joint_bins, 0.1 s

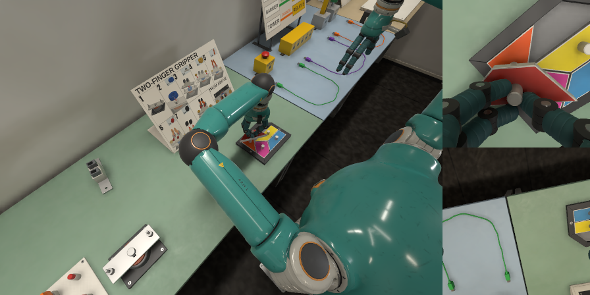R joints 42 135 13 99 -42 104 118, 364 -353 334, 0 0 -100, 0 100 0, 126, tips 0 -75 146, 12 74 147, -12 74 147. L joints 129 37 -83 92 -76 87 -42, 477 -31 94, 0 2 -100, -55 -84 -2, 2, tips 0 11 146, 12 -12 148, -12 -5 145. Torso joints 363. Base. Camera 155 373 768, 44 -33 -84, -63 -78 -2

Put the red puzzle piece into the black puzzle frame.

128 128 128 128 128 128 128 255 128 128 128 128 128 128 128 128 128 129 116 126 114 128 127 151 0 128 128 128 128 128 128 128 127 128 128 128 128 128
